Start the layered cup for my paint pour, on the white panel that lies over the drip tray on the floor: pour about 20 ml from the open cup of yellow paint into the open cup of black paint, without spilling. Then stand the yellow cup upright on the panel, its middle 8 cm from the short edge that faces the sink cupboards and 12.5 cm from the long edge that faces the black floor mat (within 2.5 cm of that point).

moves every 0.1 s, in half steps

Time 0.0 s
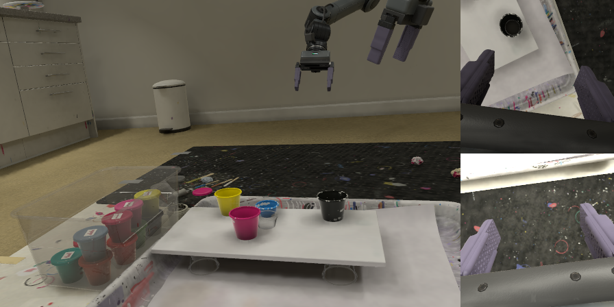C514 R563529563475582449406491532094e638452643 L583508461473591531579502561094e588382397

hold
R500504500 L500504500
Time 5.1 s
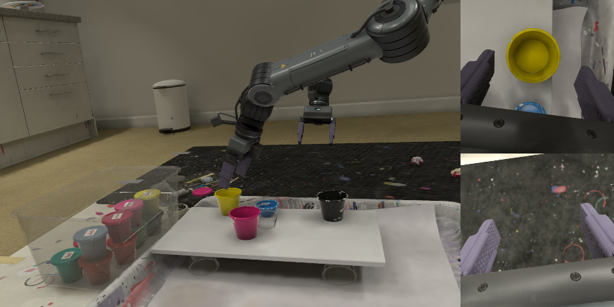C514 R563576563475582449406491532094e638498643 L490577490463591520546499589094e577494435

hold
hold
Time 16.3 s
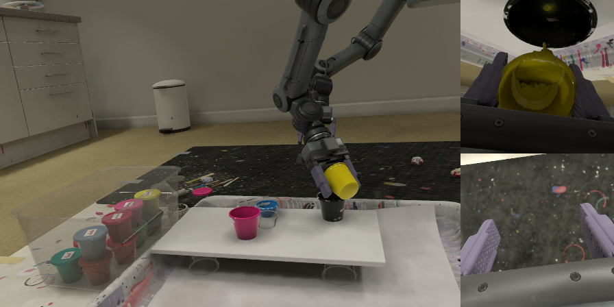C514 R564576563475582449406491532094e638498643 L555580455520573435596500529066e549471458

hold
hold
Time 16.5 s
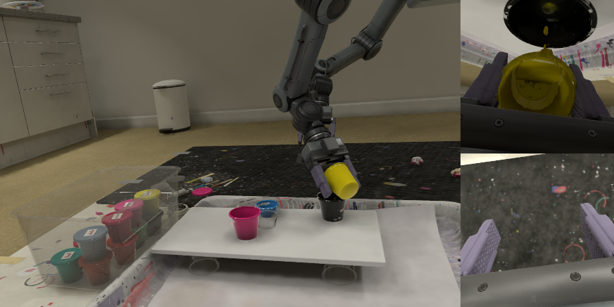C514 R564576563475582449406491532094e638498643 L555580455520573435596500529066e549471458

hold
hold
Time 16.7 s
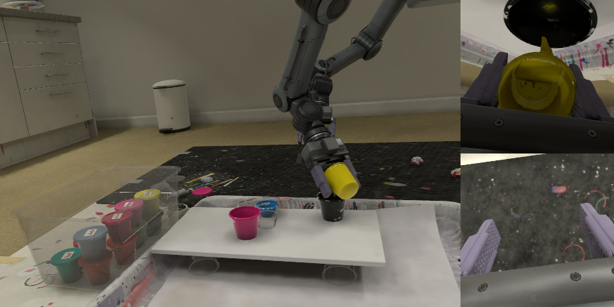C514 R564576563475582449406491532094e638498643 L555580455520573435596500529066e549471458

hold
hold
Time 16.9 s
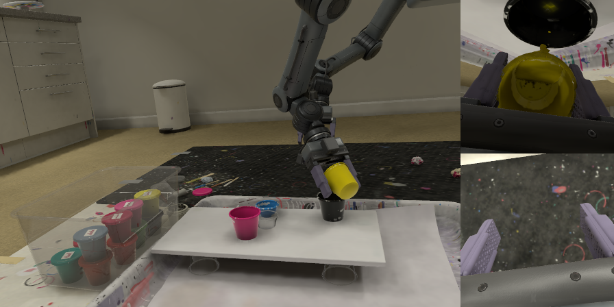C514 R564576563475582449406491532094e638498643 L555580455520573435596500529066e549471458

hold
hold
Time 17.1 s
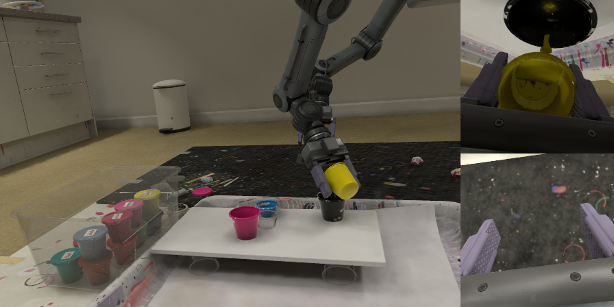C514 R564576563475582449406491532094e638498643 L555580455520573435596500529066e549471458

hold
L500498500514498504500e495474472
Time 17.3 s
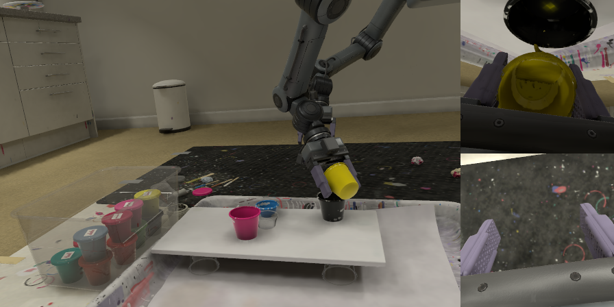C514 R564576563475582449406491532094e638498643 L555580455520573435596500529066e549471458

L502496501527496509500
L503494499528488510500
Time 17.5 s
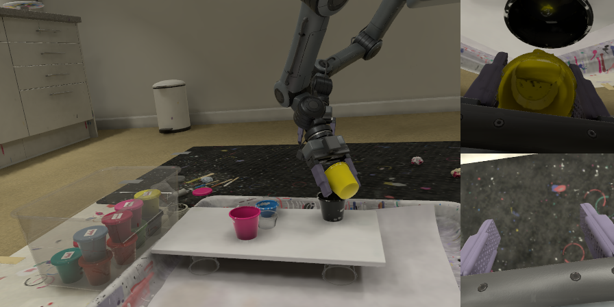C514 R564576563475582449406491532094e638498643 L555580456518580443595500530066e548467452

L504494500527482509500
L507494505528480512500
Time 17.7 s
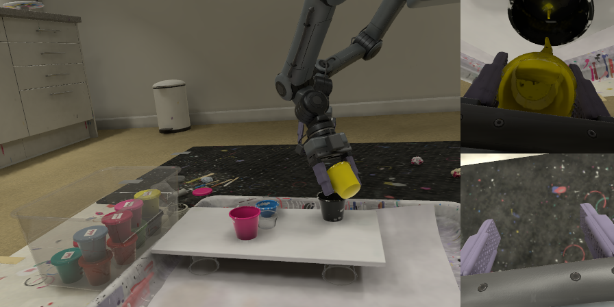C514 R563576562475582449406491532094e638498643 L555579455519586453593500537066e550463443

L507494509528480512500
L504494510526478511500
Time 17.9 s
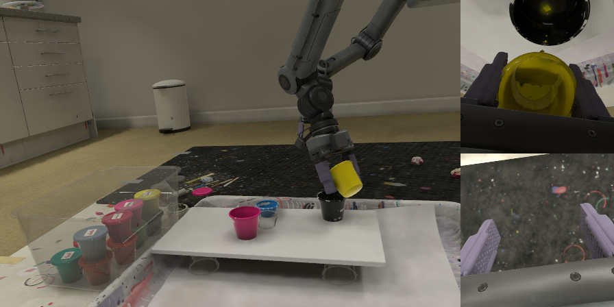C514 R563576563475582449406491532094e638498643 L556578456518591464590500544066e553460434

L503494508523478512500
L502494505522478514500
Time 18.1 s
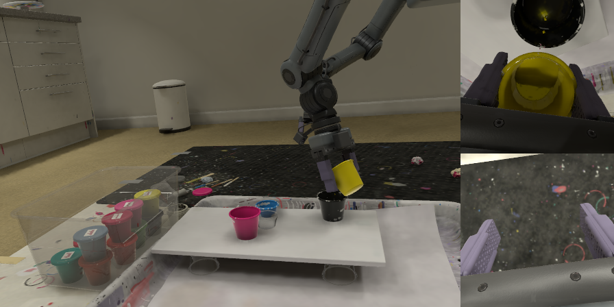C514 R564576563475582449406492532094e638498643 L556578457516595473586500552066e557458427

L504494506523478516500
L503496508523478516500
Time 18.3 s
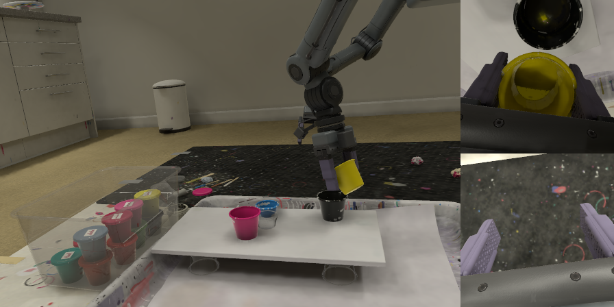C514 R563576563475582449406491532094e638498643 L556577458513597481582500557066e562456420

L502496510522480516500
L500498511519478517500
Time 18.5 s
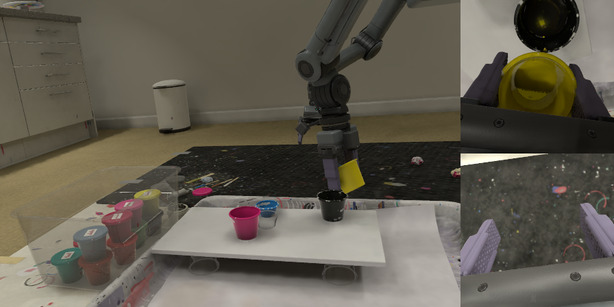C514 R564576563475582449406492532094e638498643 L557577459507599492576500565066e566454414

L498498510518478519500
L499498508518478519500
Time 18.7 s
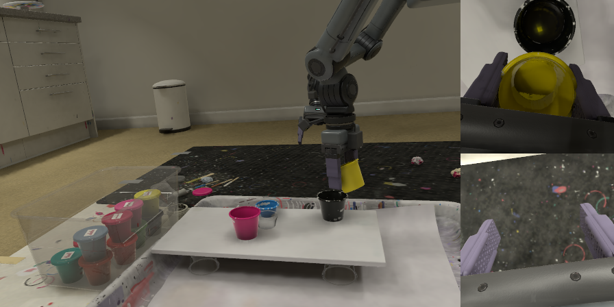C514 R564576563475582449406492532094e638498643 L557577460500600499570500572066e571453410

L501498509517476520500
L499500508517476520500
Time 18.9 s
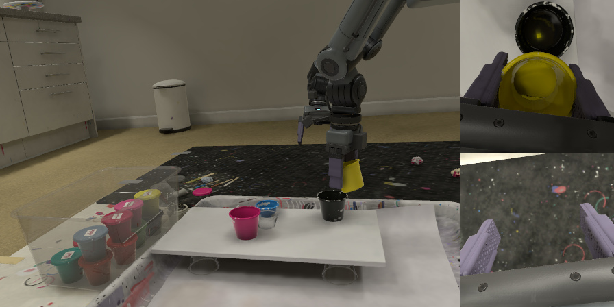C514 R563576563475582449406491532094e638498643 L557576461492600506563500578066e575452406

L499500508516476520500
L497500507513476521500
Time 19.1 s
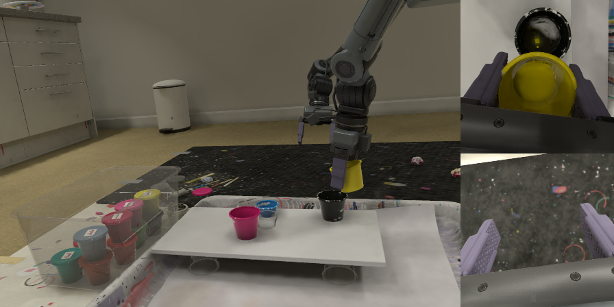C514 R564576563475582449406492532094e638498643 L556576462486599510557500582066e579452404

L494500508511474520500
L494500508511472520500
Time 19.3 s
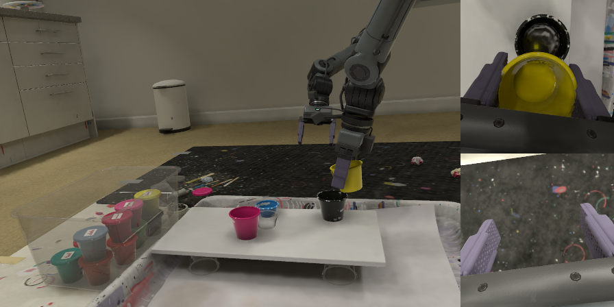C514 R564576563475582449406492532094e638498643 L556576463476596513547500588066e581452402

L495500507509472521500
L496500505506472518500
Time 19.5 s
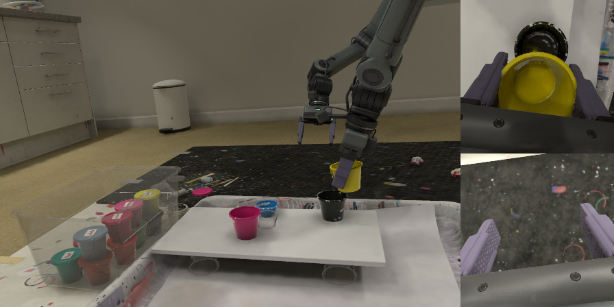C514 R563576563475582449406491532094e638498643 L555576463469594513539500592066e582453402

L497500507505474515500
L498500506502482510500
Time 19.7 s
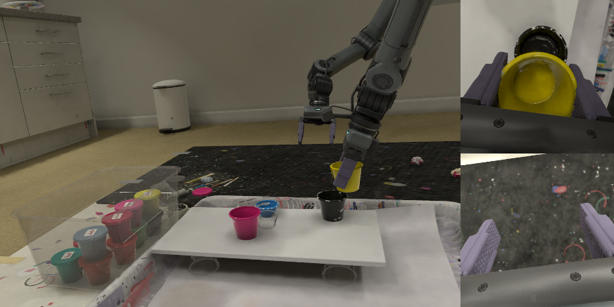C514 R564576563475582449406492532094e638498643 L555576464460591511527501596066e582455403

hold
hold
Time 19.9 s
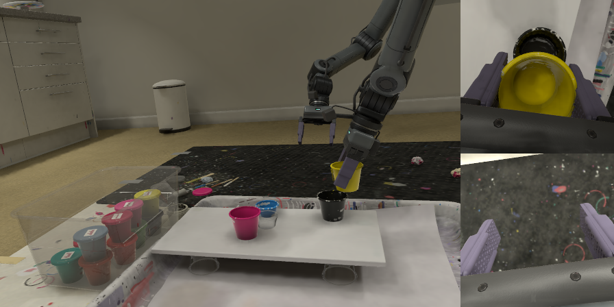C514 R564576563475582449406491532094e638498643 L555576465459591509524501597066e582456403

hold
hold
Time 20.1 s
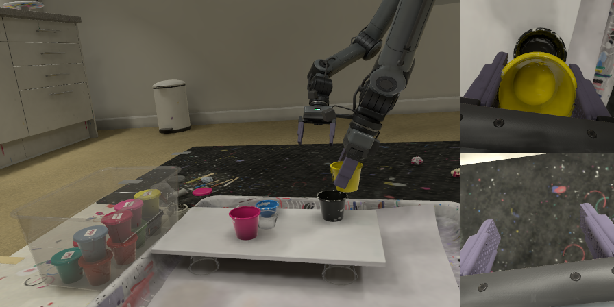C514 R563576563475582449406491532094e638498643 L555576464459591509524501597066e582456403

hold
hold
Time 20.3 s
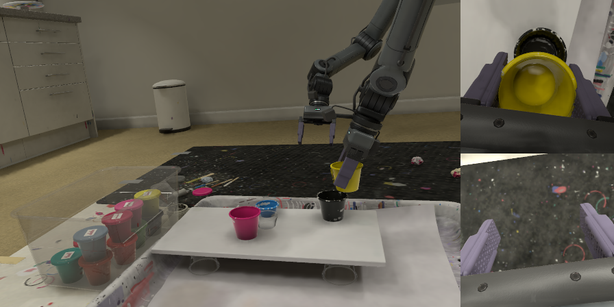C514 R564576563475582449406491532094e638498643 L555576464459591509524501597066e582456403

hold
hold
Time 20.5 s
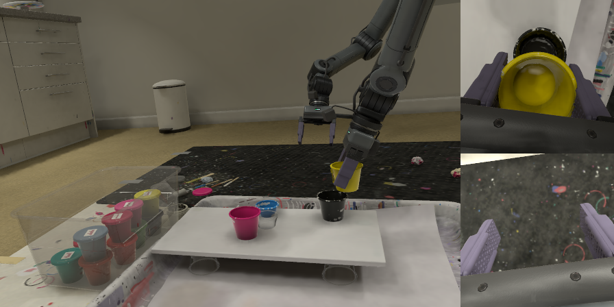C514 R564576563475582449406491532094e638498643 L555576464459591510524501597066e582456403

hold
hold
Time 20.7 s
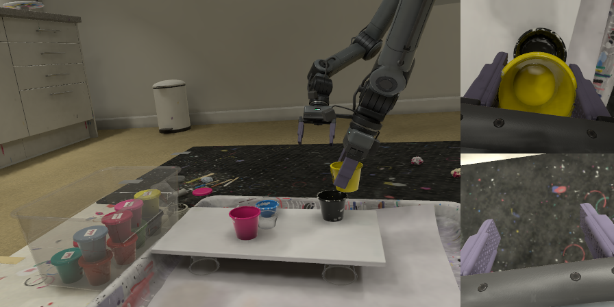C514 R563576563475582449406491532094e638498643 L555576464459591510524501597066e582456403

B499503495
B498510482
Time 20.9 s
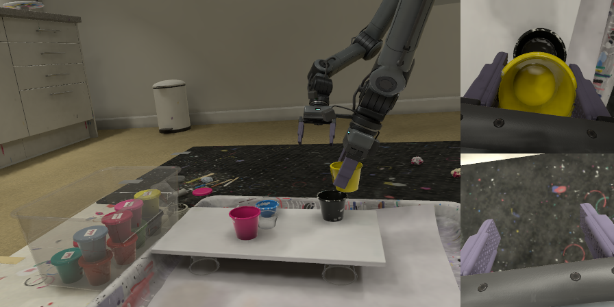C514 R564576563475582449406491533094e638498642 L555576465459591510524501597066e581456403

B496520466
B494530452
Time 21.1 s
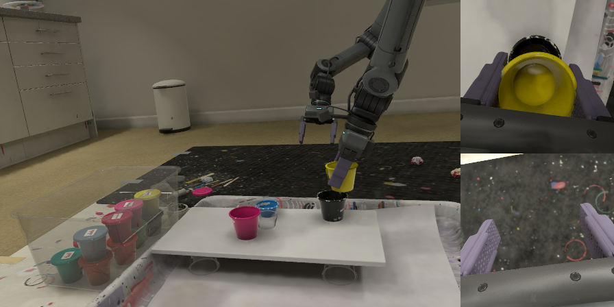C514 R565576564473582450407491536094e644498639 L553577466459591511528500596066e575456403

L498498489500500500500 B494536441
B493539435
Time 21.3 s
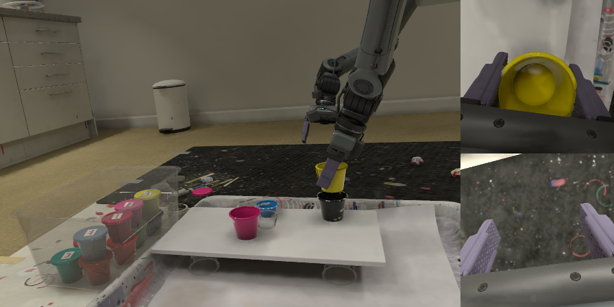C514 R568576563468582453411492545094e652498631 L545577467461591515538500593066e562456402

B493540434
B494537439
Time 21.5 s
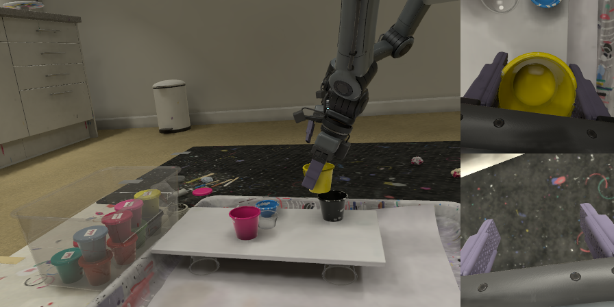C514 R570576562463582456416492554094e662498622 L538576469462591520547500588066e549456403

B495531448
B496524460
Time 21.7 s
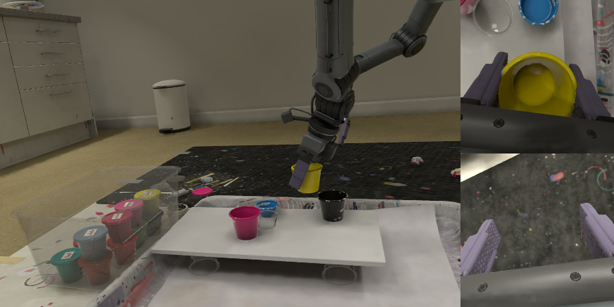C514 R572576561460582460421492561094e669498613 L532576471464591523554500584066e537456405

B497514476
hold
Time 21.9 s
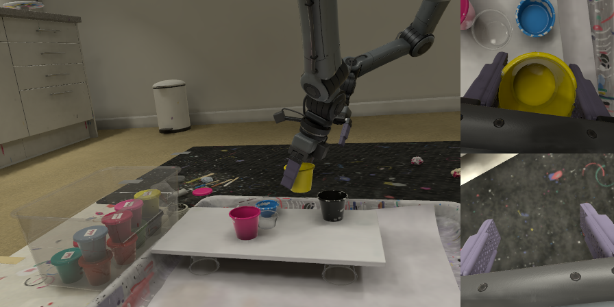C514 R572576561458582461424491564094e672498609 L529576472465591524557501582066e532456406

hold
hold
